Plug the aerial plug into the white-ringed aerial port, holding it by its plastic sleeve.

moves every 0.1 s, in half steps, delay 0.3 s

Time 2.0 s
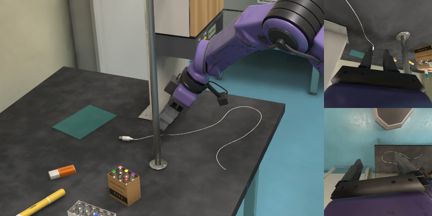C530 R582634572500600500478500403094e633607632 L489678530445583510480499402032e550588463

L457518514505500516500
L473510506
hold
hold
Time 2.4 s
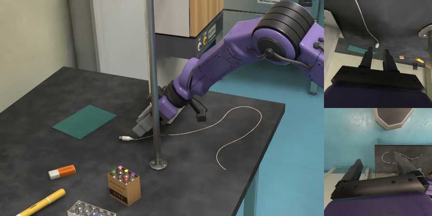C530 R582634572500600500478500403094e633607632 L473686537430570513481500402032e548598472

hold
L498500502500500500497
L492506503
L486512505500500500495
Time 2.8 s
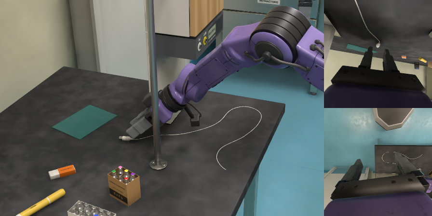C530 R582634572500600500478500403094e633608632 L470687538427567514481500402032e547600474

L480522504
L478528504
L480526504
L486522503
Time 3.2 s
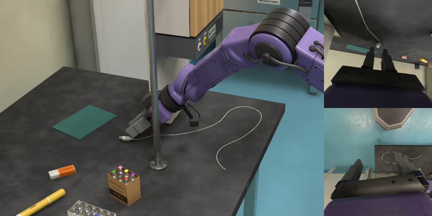C530 R582634572500600500478500403094e633608632 L469688538427567514481500402024e547601475

L492512501
L496506500502500500497
L498500500502500500497
hold
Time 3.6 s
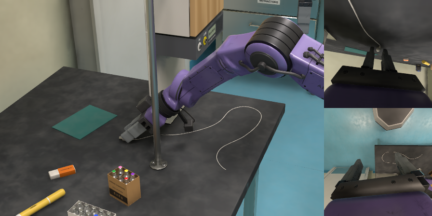C530 R582634572500600500478500403094e633608632 L465692539427567514481500402024e545606476

L500500500500500500479
hold
hold
hold
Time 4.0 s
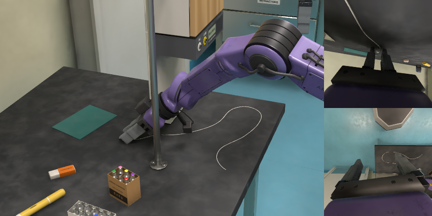C530 R582634572500600500478500403094e633608632 L465693539427567514481501402021e545607476

hold
L504492498500502500500
L506484499
L514466497500504500500
L525450494500504500500e510456479
L541432491500506500500
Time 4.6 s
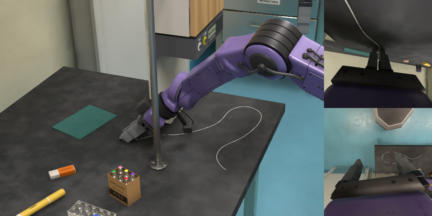C530 R582634572500600500478500403094e633608632 L465693539427567515481500402011e545607476

L557418487500508500500
L576408484500510500500
L590402481498510500500e554402450
L602402482498510500500e561406447
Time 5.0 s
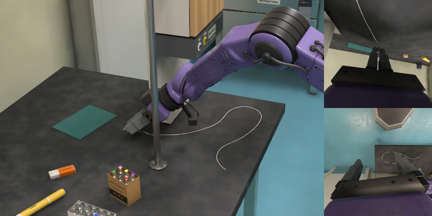C530 R582634572500600500478500403094e633608632 L468686538427567516479500402011e547600473

L608406483498510500500e565412443
L611410487500510500500e569420445
L615412491500510498500
L616412500500512498500
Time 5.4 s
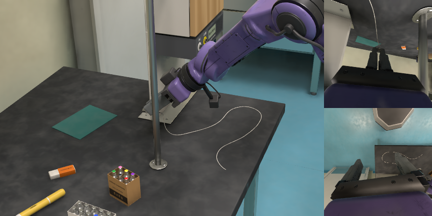C530 R582634572500600500478500403094e633608632 L484669535428566521472500404011e555584466

L614412509498512498500
L604416523498512500500e546466456
L594422532498510500500e521484460
L575434536500508500500e497498468
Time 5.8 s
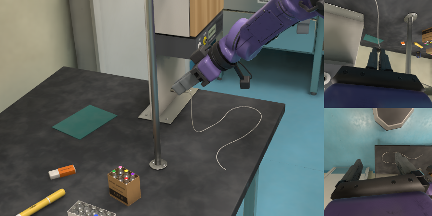C530 R582634572500600500478500403094e633608632 L502654534430566525466500406011e567572457

L557444535500506500500e488504477
L538458527500504498500e487504489
L524472520e494502496
L511484511500502500500
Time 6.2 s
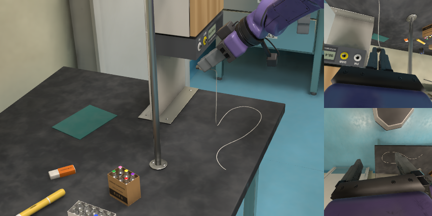C530 R582634572500600500478500403094e633608632 L517642539431566529461500408011e572568451

L505492506
hold
hold
hold
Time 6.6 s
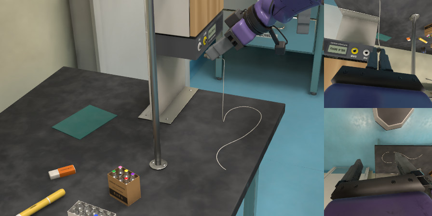C530 R582634572500600500478500403094e633608632 L521638542432567530460500408011e571568449

hold
L501500508
L504498518
L505498533500500498500
L504496545
L498496544
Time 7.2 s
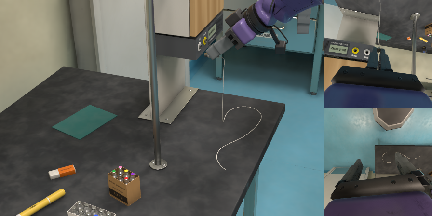C530 R582634572500600500478500403094e633608632 L521637542432567530459500409011e571568450

L495496540
L490496527
L491498517e489510513
hold
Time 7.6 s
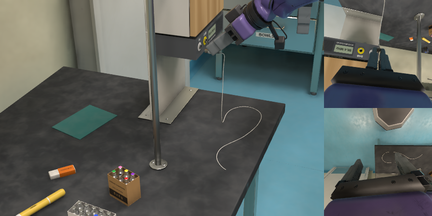C530 R582634572500600500478500403094e633608632 L521637548432567530460500409011e571569455

hold
L498500500
hold
hold
